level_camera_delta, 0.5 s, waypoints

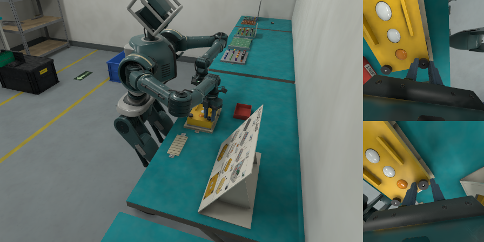R 156 746 1105, 1 100 0, 74 -1 -67, 34. L 122 746 1318, -1 100 -1, -72 1 69, 25. Base. Camera 826, 1 57 82, 100 -2 0

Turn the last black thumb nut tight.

R500500500 L500500500500594499495 B500500500
